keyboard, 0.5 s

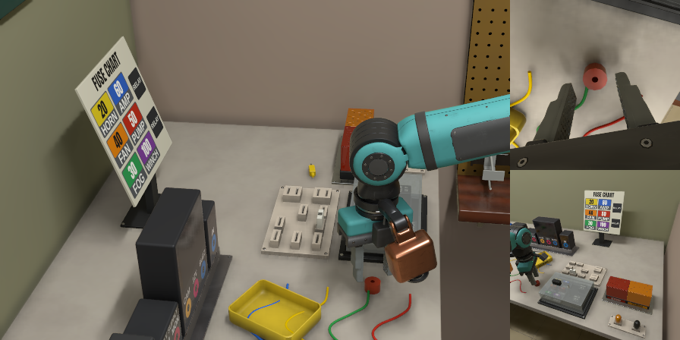R 159 822 1053, 0 100 0, 96 0 28, 43. Base. Camera 864, -2 51 86, 100 4 0

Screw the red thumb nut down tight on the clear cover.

> f21 w1 q1
